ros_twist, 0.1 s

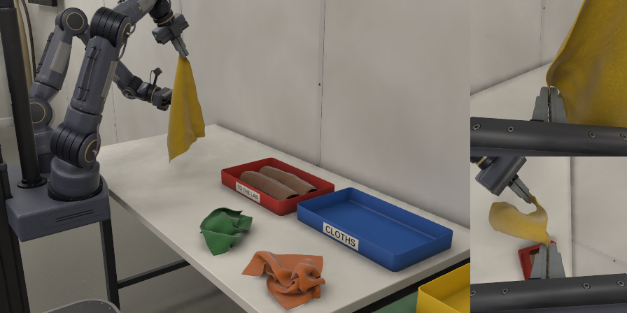R 513 -31 1220, 48 0 -88, 88 0 48, 2. L 563 44 1016, 66 -71 -27, -73 -68 0, 2. Base. Camera -387 -1706 1504, 52 79 -33, 83 -55 -2

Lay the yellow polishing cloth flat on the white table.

right_twist: {linear: {x: 0.000, y: 0.000, z: 0.000}, angular: {x: 0.00, y: 0.00, z: 0.00}}
right_gripper: {position: 0.000}
left_twist: {linear: {x: 0.000, y: 0.000, z: 0.000}, angular: {x: 0.00, y: 0.00, z: 0.00}}
left_gripper: {position: 0.000}
cmd_vel: {linear: {x: 0.000, y: 0.000}, angular: {z: 0.00}}
